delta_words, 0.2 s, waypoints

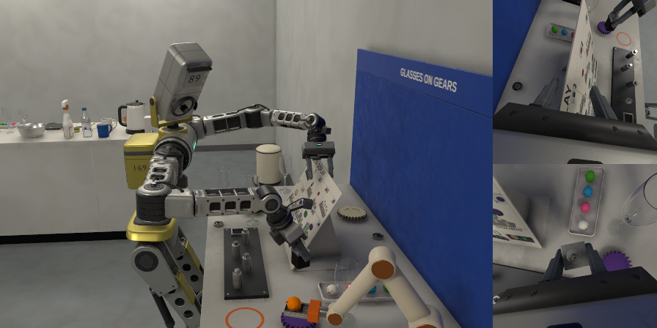R 144 623 1099, 46 87 19, 39 0 -92, 40. L 252 520 1455, 3 74 -67, -100 0 -5, 60. Base. Camera 769, -1 31 95, 100 2 0

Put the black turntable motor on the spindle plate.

R up 1 tipaway 0 close 39 L left 1 up 7 away 1 tipaway 0 B500500500
